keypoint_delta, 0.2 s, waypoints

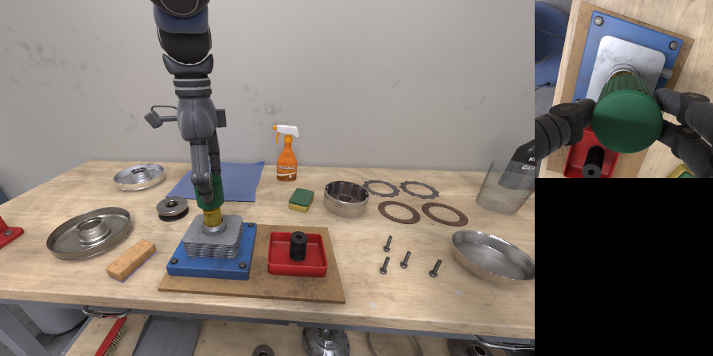R -125 229 399, 0 100 0, -16 0 99, 47, tips 0 -34 176, 15 36 178, -15 35 178. Camera 432, 0 47 88, 100 0 0

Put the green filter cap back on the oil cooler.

R501512498498499515503499486t500532488i500473492m500473492
